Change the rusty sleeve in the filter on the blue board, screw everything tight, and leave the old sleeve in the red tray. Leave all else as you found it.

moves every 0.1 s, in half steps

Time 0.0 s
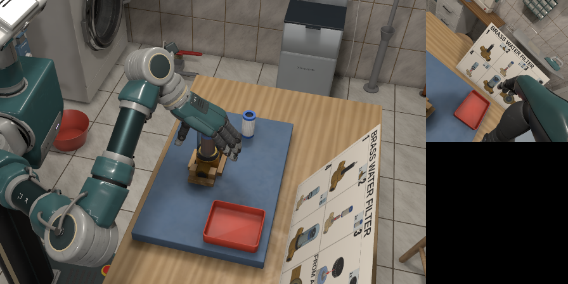C544 R504694443500600500599500484096t515488623i521606624m504606625r487607622l472604602e450690385

R499498502
hold
Ri501500500r500489501l500498501
R497500503i502500500m501500500r500458494l502476507
Ri502500500m502500500r502437467l506446496
Rm502500500r503449447l507439468
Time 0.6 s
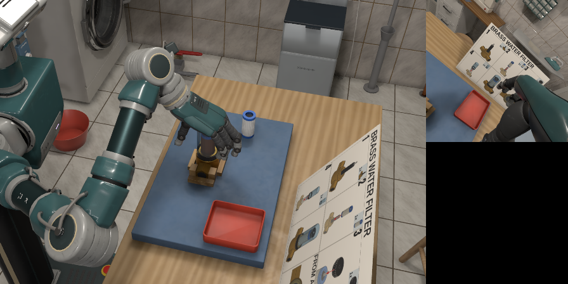C544 R504694443500600500599500484096t515488623i523605624m505606625r488563613l474577609e450690385

Rr502477457l505461455
Rl501489465
Rr500500496l500500486
Ri501498501r500501495l500501493
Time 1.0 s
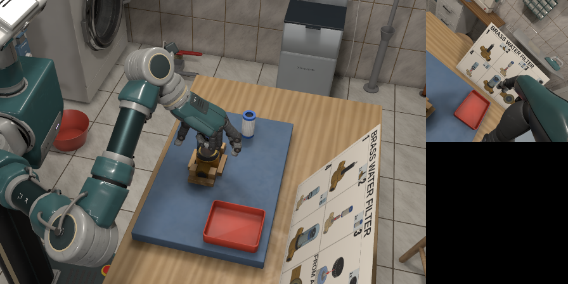C544 R504694443500600500599500484096t515488623i523606624m506606625r490540571l478538563e450690385

R498498513500512500500t500506501i500492501m500494500e502484506
R498498530500532500500t500511501i500493501m500488500e506458519
R499500559500554500500t500508501i500495500m500489500r500500499e517424549
R499502588500574500500t500506500i500496500m500495500e526396586
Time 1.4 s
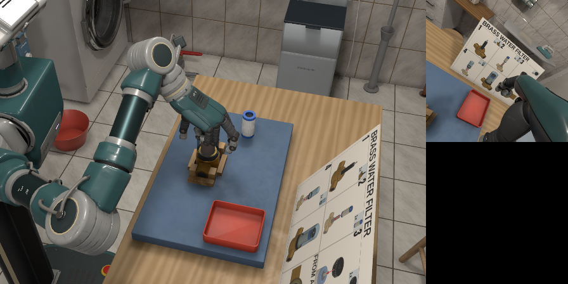C544 R504694449499600500593501464085t515497624i523598625m506596625r490540566l478539559e452681390

R501504608500586500500t500505501i500497500m500499500e523374620
R500506613498590501500t500514501i500493501m500494500r500500498l501501498e510372647
R499510611498592501500t500502500i500499500m500499500r501500500l501500500e501388665
R499514609499592498500t500507500i500497500m500496500r500500499l501500499e494416677
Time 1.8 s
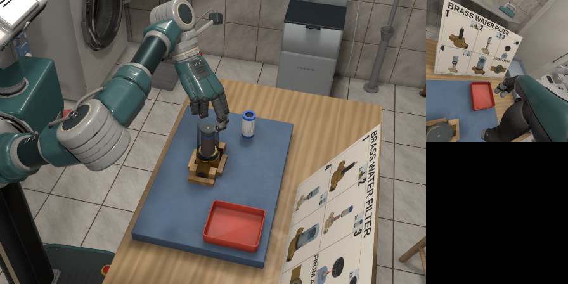C544 R504695471499600500553500415070t515507625i523592626m506592625r490540565l479539558e455656420

R500522606499590498500t500493499i500502499m500502500r500500501l500500501e489446683
R500534600500588500500l500500501e484476684
R500538579500578500500e483500655
R500534548501564498500e488512608
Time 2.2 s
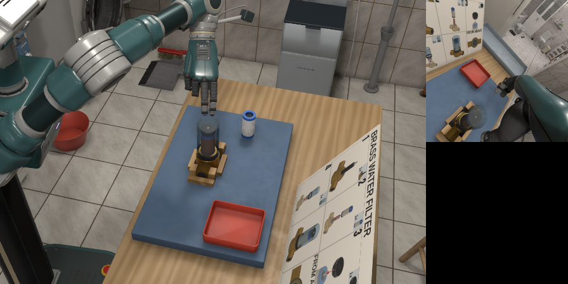C544 R505701491499600499494499400078t515501624i523594625m506593625r490540566l479539559e452649456

R497524520501540498500e494512556
R497510503502516499500e500506521
hold
R498500499500500500500
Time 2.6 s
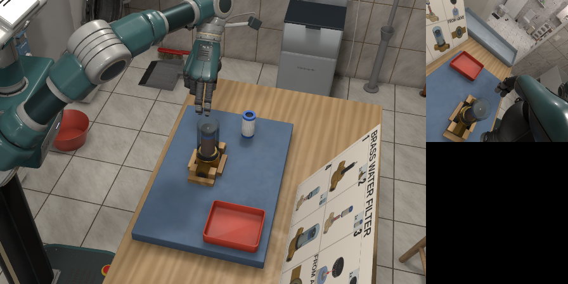C544 R505704494500600500475500403079t515500624i523594625m506593625r490540566l479539559e451650464

hold
hold
R496508495
R496520487t500501500i500498500e515510475
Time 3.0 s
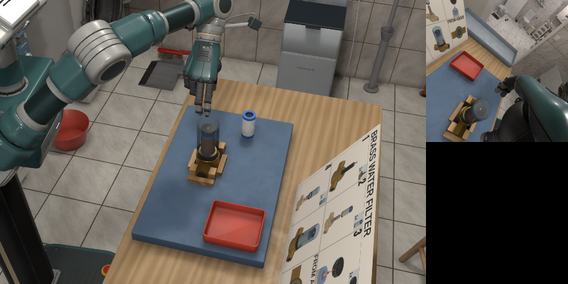C544 R505705493500600500475500403079t515500624i523594625m506593625r490540566l479539559e451650463

R496542480501500502500t500506500i500494500m500495500e531524457
R498566478i500494500e545542447
R499580482t500506500i500494500m500495500e550554450
R498582492t500505500i500494500m500495500e547562461
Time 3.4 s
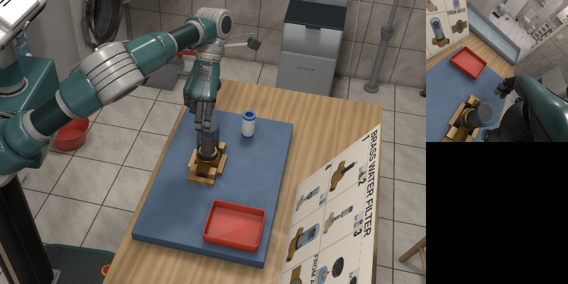C544 R505718489499600500476500403068t515506624i523588625m506589625r490540566l479539559e459658454

R496558499t500505500i500494500m500495500e534550475
R497528503t500505500i500494500m500495500e521534487
Rt500505500i500495500m500495500e508516493
Rt500504500i500495500m500495500
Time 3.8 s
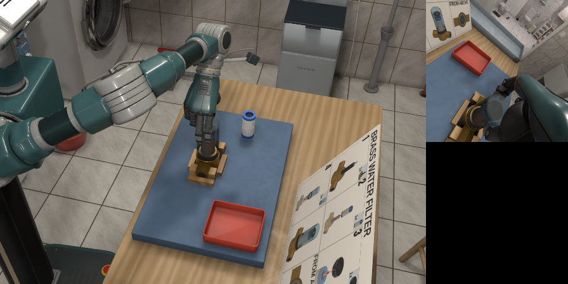C544 R505725489500600500476500403055t515511624i523581625m506583625r490540566l479539559e464665450

R498498501500502500500t500504500i500500501m500495500
Rt500499500i500501500m500495500
Rt500507500i500496500m500496499
Rt502523496i499488498m500489497r500500497l500500498
Rt503538491i499481497m500483495
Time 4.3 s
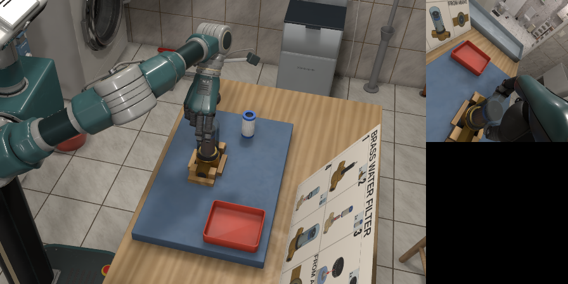C544 R505725489499600500475500403051t515513624i524579625m506579625r490540566l479539559e464665450

Rt504540488i498480496m500481494r500500497l501500497
R496498501t504541488i498478496m500479494r500500497l501501497
Rr500500497
R496498501r500500497l500500498
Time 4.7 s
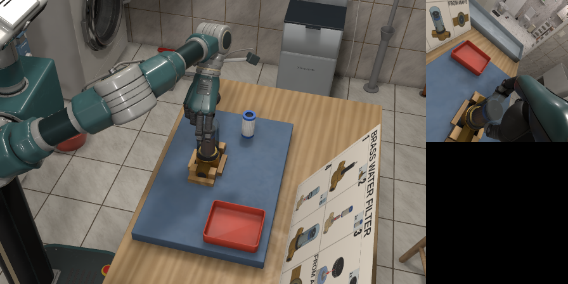C544 R505725489500600500475500403049t515515624i524578625m507578625r490540561l479540555e464665450

R496498501r500500497l500500498
hold
Rt505541487r500501497l500501498
R496498501500494500500
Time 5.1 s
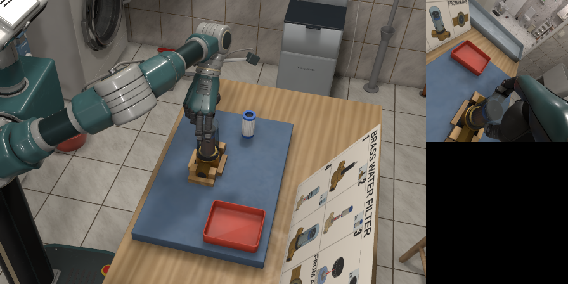C544 R505725489500600500475500403049t515515624i524578626m507578625r490540558l479540553e464665450

R496498501500476500500e506506486
R496498501500454500500r499501499l500501499e510514470
R498500501500434500500e514522454
R500498500499420498500t497540488i498477495r500501499l500501499
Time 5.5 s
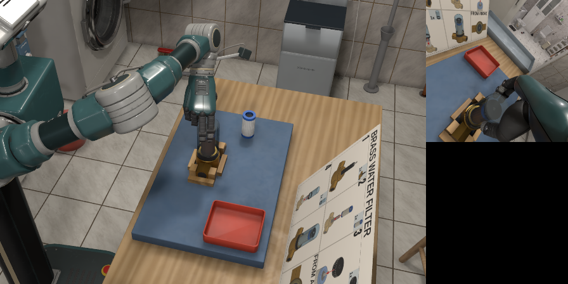C544 R504725489499600500504500400048t522515624i523579626m506577625r490542557l478541552e465667444

R502498501501408498500e481468449
R501498502500400500500t495540487i499477495r500501499e469452445
R499498502500398500500
R497498503500398500500t499529493i499484497m500486496e489504414
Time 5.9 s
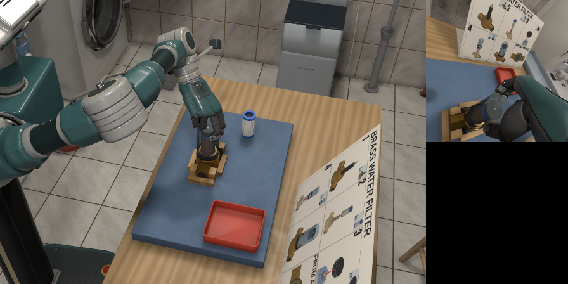C544 R505725489499600500566500425049t516515624i524579626m506578626r490542556l478542551e461661432

R497498503502398499500t501508499i499495499m500495499
R497498503502398499500t503499500i499501500m500499500r500499500
R497498503500398500500t503498500i499501500m499500500
R497498503500398500500i499501500m500501500
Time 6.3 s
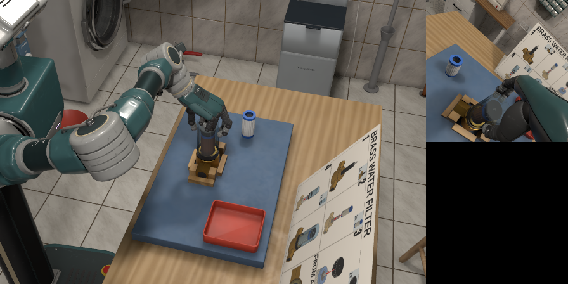C544 R505725489500600500599500489053t518512624i523581626m506580626r490542556l478542551e458666413

R497498503500398500500t497505500i500499500m501498499r500498510l501497509
R498498501502400499500t498512499i500495500m501494499r500499509l501497507
R498500501502404499500t499521497i500490499m500489498r500500504l501499504
R498500501502410499500t501521497i500490499l500500499
